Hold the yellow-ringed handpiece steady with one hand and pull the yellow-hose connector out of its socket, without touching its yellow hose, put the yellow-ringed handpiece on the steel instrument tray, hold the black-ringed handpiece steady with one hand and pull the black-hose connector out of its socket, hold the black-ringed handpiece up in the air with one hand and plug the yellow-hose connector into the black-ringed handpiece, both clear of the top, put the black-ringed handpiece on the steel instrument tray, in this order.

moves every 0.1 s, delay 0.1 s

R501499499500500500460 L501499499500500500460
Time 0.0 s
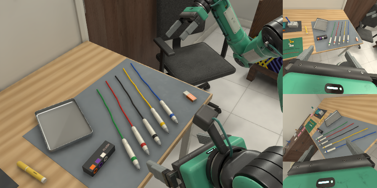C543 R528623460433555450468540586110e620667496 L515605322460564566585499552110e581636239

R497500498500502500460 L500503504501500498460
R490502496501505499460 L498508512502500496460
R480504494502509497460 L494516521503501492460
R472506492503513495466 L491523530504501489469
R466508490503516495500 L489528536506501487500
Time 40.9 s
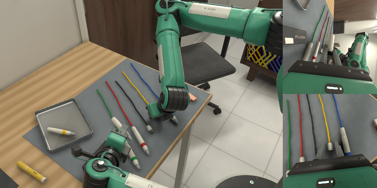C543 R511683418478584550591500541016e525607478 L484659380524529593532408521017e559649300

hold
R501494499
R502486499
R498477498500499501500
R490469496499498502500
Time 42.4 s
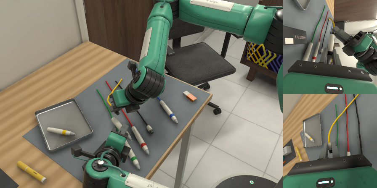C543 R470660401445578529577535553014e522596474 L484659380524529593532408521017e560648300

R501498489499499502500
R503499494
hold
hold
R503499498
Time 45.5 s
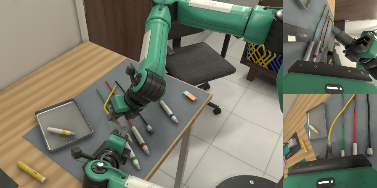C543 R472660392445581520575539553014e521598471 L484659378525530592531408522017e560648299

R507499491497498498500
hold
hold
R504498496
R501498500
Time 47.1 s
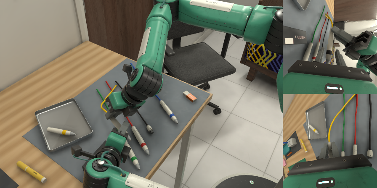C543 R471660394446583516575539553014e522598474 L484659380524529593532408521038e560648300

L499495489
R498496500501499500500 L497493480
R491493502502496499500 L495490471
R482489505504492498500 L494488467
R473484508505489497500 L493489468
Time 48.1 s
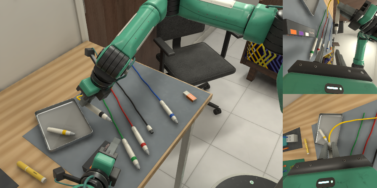C543 R445650402450586513556521580014e522592473 L478652359524529593532408521038e557642290

R459504513507486497500
R459512512507486497500
R460519512507487497500e490508479
R463524511506488497500e488511475
R464527511506488497500e488514472
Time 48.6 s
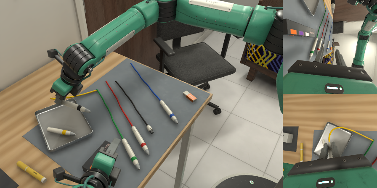C543 R422658409453588511535506594014e517595464 L478652359524529593532408521038e557642290

R470530509505490498500e489519471
R479532507504493499500
R488530504503496500500
R496523501501498500500
R501514500
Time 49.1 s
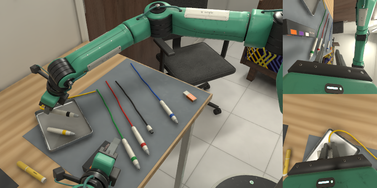C543 R411674413455588511523499597014e514603454 L478652359524529593532408521038e557642290

hold
R503500499
hold
hold
R502504499
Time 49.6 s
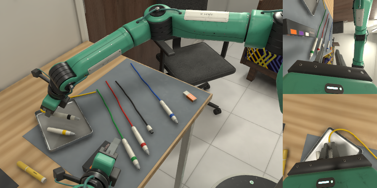C543 R411676413455588511523500597014e514604454 L479652359524529593532408521038e557642290

R503510499500499499500
R503512499
R502509499
R502507499
R502505499
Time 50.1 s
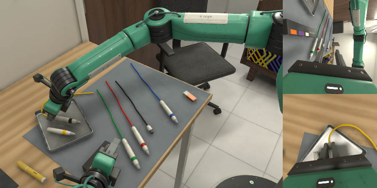C543 R411682412455589511522499597014e514607453 L478652359524529593532408521038e557642290

hold
hold
hold
R501499500
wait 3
R502498499
hold
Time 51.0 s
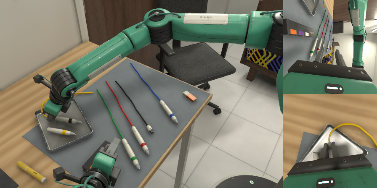C543 R411682412455589511522499597014e514607453 L479652359524529593532408521038e557642290

hold
hold
R501498500500500500521
hold
R502499499
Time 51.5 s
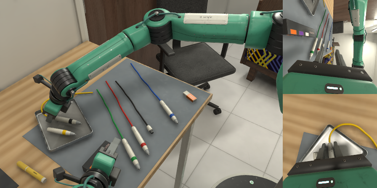C543 R411682413455589511522499597035e514607453 L479652359524529593532408521038e557642290

hold
R502497499
R504491499
R507482498
R510470498
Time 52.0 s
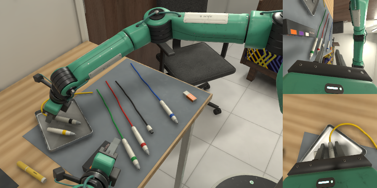C543 R412679412455589511522499597035e514606455 L478652359524529593532408521038e557642290

R511461498
R511460497
R510463497
R508472498
R506482499
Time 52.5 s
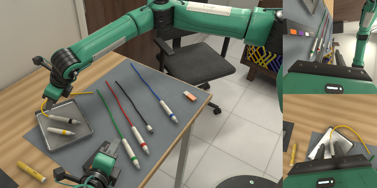C543 R417660411455589511522500597035e516596461 L479652359524529593532408521038e557642290

R504491499
hold
hold
hold
hold
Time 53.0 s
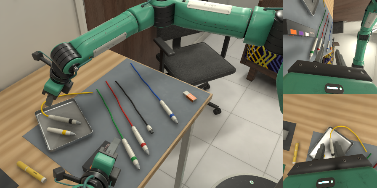C543 R418658411456589511522499597035e516596462 L479652359524529593532408521038e557642290

hold
hold
hold
hold
hold
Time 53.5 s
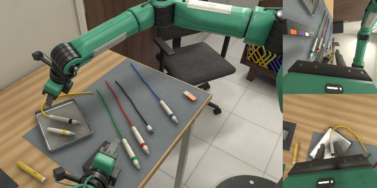C543 R418658411456589511522499597035e516596462 L479652359524529593532408521038e557642290

done
